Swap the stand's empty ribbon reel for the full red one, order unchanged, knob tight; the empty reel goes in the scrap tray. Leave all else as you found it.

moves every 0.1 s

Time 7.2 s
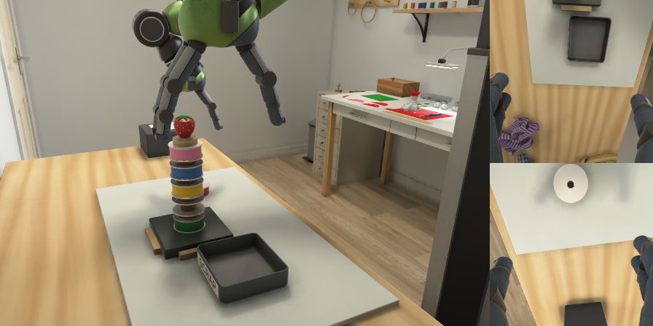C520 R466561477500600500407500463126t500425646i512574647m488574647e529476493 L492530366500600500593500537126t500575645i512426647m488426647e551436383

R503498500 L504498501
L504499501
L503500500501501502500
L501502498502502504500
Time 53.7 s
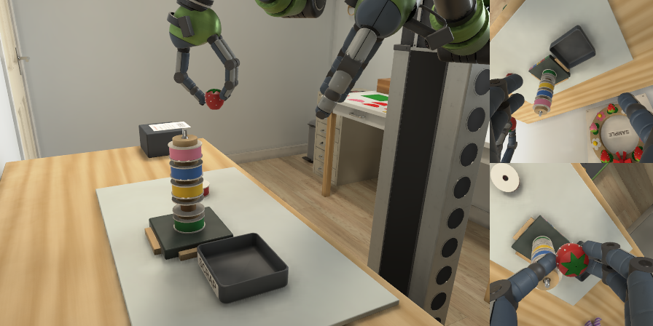C520 R485532425526596493593473477027t500477645i512520646m488521646e534490500 L526524373458590513470500405103t500561646i512441647m488441647e606508443

R534539541500498499500
R527550533
R520554525t500508498i500494499m500493498
R515552519501499500500i500494498
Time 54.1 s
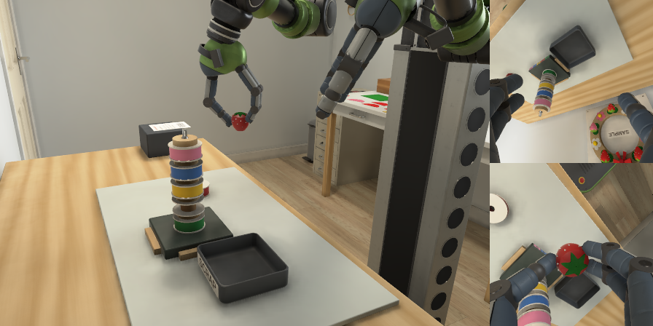C520 R497548439527596494594472479027t500477645i512520646m488521646e543499513 L526524373458590513470500405103t500561646i512441647m488441647e606508443

R510542514
R507530509500499500500
R505517506
R503508504
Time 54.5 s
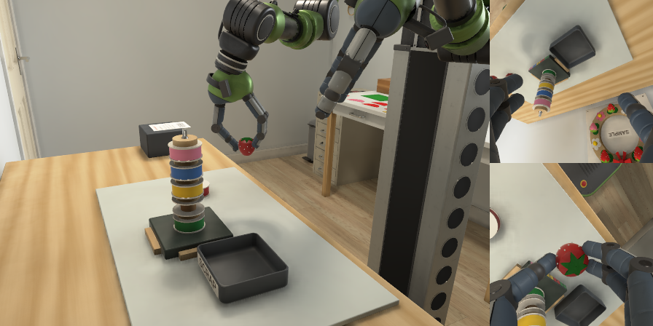C520 R500560443527596495594472479027t500477645i512520646m488521646e546501517 L526524373459590513470500405103t500561646i512441647m488441647e606508443

hold
hold
hold
hold
R500504501e499504499 L501504501e499505499
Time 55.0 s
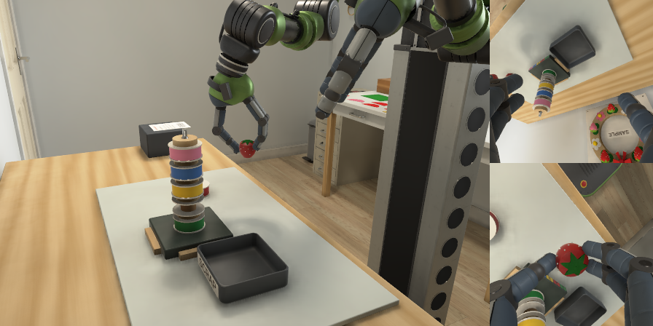C520 R500561443527596494594472480027t500477645i512520646m488521646e546501517 L526524373459590513470500405103t500561646i512441647m488441647e606508443

R501511501e500512499 L501511501e499512499
R501521501e500520499 L501521502e500520500
R501528501e500524499 L500528502e501525501
R500530501e499526499 L500530502e501526501
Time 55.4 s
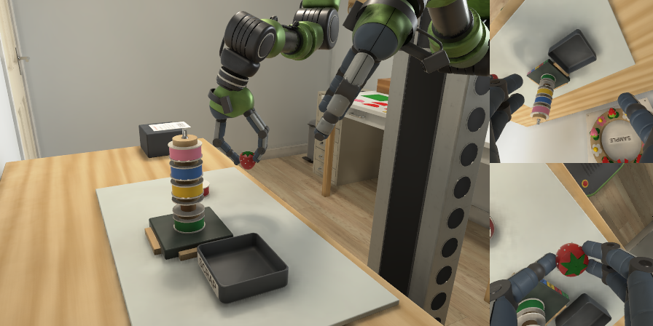C520 R501569443527596494594472480027t500477645i512520646m488521646e546507517 L526532373459590513470500405103t500561646i512441647m488441647e606513443

R500528501e499526499 L500528501e500526500
R500526501e500526500 L501526501e500526500
R501526501e500526500 L501525501e500526499
R501524502e500526500 L501523501e499526499
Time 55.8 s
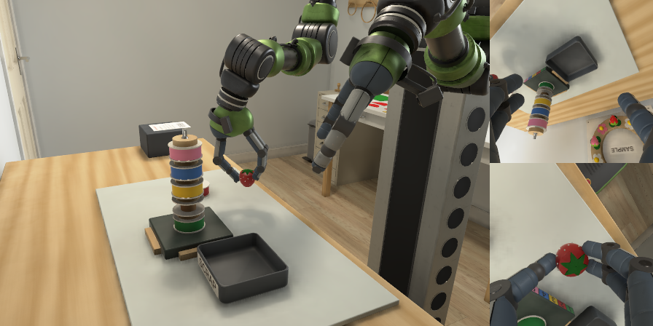C520 R500578443527596494594472480027t500477645i512520646m488521646e546516517 L526541373459590513470500405103t500561646i512441647m488441647e607523444

R501517502e500525500 L501517501e498525497
hold
R500502501
hold
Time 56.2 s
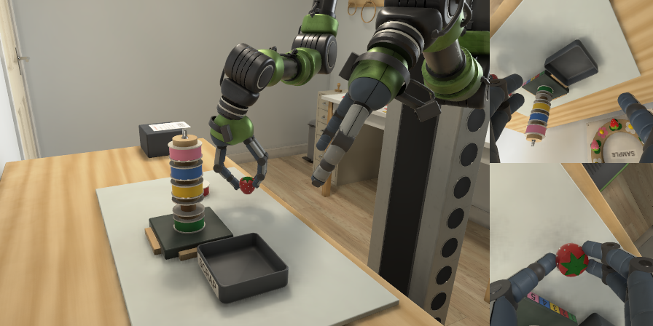C520 R500582443527596494594472480027t500477645i512520646m488521646e546522517 L526544373458590513470500405103t500561646i512441647m488441647e606529443

hold
hold
R501504502
R501509502
R501514503500501500500
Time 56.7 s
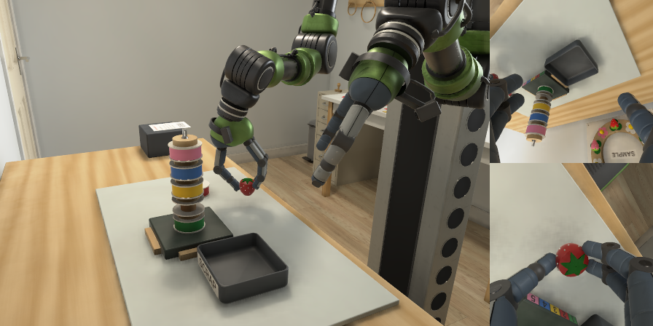C520 R501582443527596494594472480027t500477645i512520646m488521646e546522517 L526545373459590513470500405103t500561646i512441647m488441647e606529443

R500515503
R500512503
R500508502
hold
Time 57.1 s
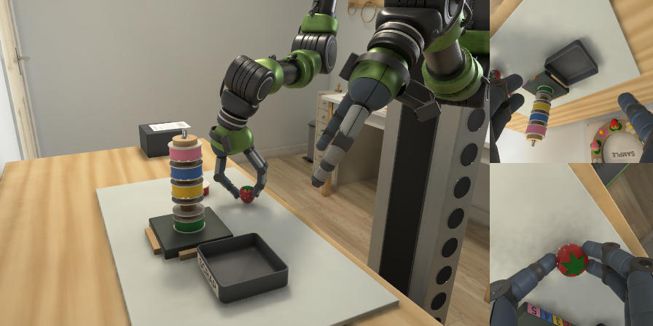C520 R500588444527596494594472479027t500477645i512520646m488521646e546522517 L526545373459590513470500405103t500561646i512441647m488441647e606529443

hold
hold
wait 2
R501501501
R501502501
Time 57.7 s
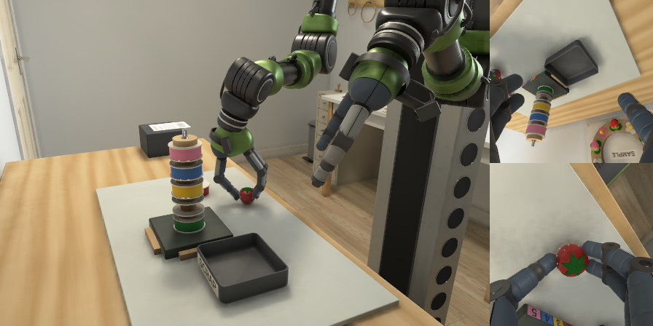C520 R500588444527596494594472479027t500477645i512520646m488521646e546522517 L526545373459590513470500405103t500561646i512441647m488441647e606529443

R501503501
R500502501
hold
hold
hold
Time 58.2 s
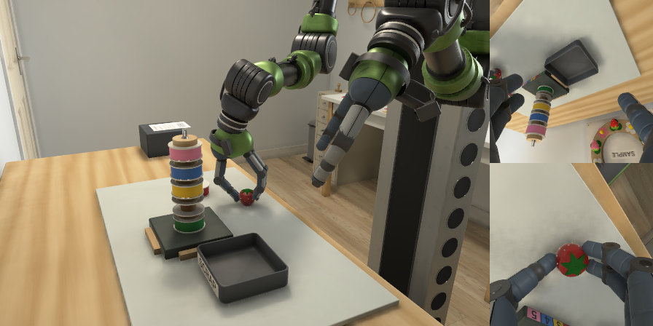C520 R500589444527596494594472479027t500477645i512520645m488521646e546522517 L526545373459590513470500405103t500561646i512441647m488441647e606529443

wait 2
R500501501
hold
Rt500509497i500493498m500492498
Rt500511497i500492498m500491498
Rt500512496i500491497m500490497
Rt500513496i500490497m500489497
hold
Rt500506498i500495498m500494498
Rt500499500i500499500m500499500
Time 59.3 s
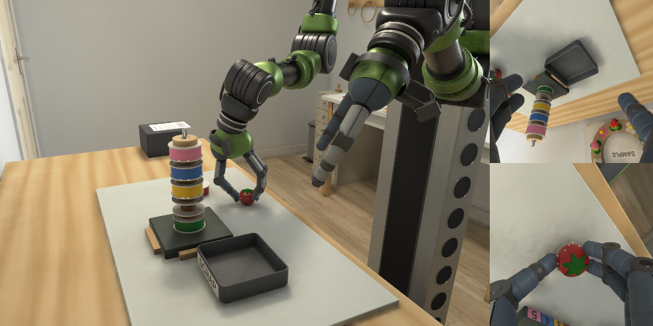C520 R500589443527596494594472479026t500477645i512520645m488522646e546522517 L526545373459590513470500405103t500561646i512441647m488441647e606529443

R501500501t500498500i500502500m500502500
Rt500497500i500503500m500503500
R501499501t500497500i500504500m500504500
Rt500492500i500508500m500509500
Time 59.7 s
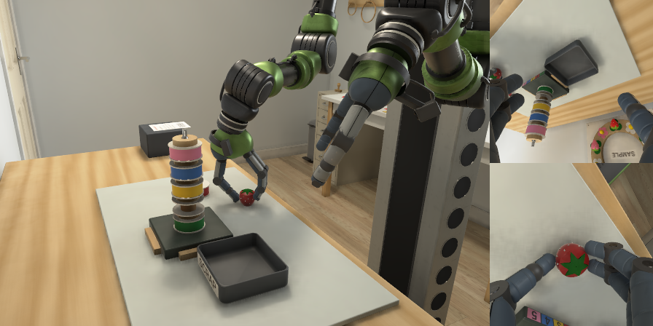C520 R500589443527596494594472479033t500474645i512523646m488525646e546522517 L526545373459590513470500405103t500561646i512441647m488441647e606529443

R500497501t500484501i500516501m500516500
R500496501t500480501i500521501m500520500
R500493501t500484500i500517501m500516500
R501489501i500511500
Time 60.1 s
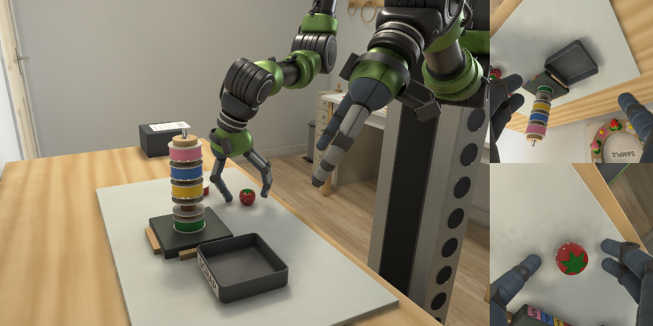C520 R500588443527596494594472479070t500455646i512542647m488543647e546522517 L526545373458590513470500405103t500561646i512441647m488441647e606529443

R501485501
R501482501
R497478500497500502500
R491471498493500504500
